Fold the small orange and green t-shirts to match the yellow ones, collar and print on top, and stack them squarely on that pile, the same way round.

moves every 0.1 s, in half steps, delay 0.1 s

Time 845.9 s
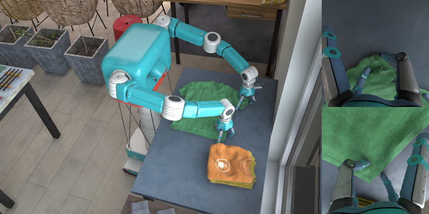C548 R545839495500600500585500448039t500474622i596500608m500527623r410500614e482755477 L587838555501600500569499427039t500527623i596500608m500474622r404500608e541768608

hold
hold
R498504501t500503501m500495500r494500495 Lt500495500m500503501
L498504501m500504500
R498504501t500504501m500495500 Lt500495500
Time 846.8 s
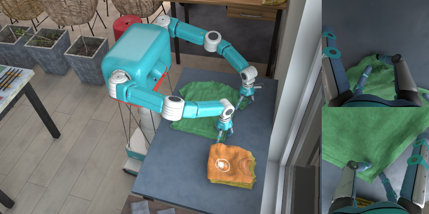C548 R544838496500600500585500448025t500480623i596500608m500518624r406500610e482755476 L586838555502600500569499427025t500518623i596500608m500480622r404500608e542768610

Rt500504500m500494499 L499504503t500495500m500503501
R497502499t500504501m500494500 L499504503t500495500m500503501
R497502499 L499504503t500495500m500503501
R497504499t500504500m500495500 Lt500495500m500503501
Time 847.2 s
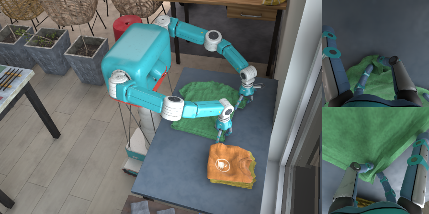C548 R544838496500600500585500448013t500486623i596500608m500512623r407500611e481755476 L586838556502600500569498427015t500512623i596500608m500484622r404500608e542768612

Rt500505500m500494500 L498504501t500495500m500503501
Rm500494499 Lt500495500m500503501
Rt500504501m500494500 Lt500495500m500503501
Rt500499500m500492501 Lt500494500m500503501
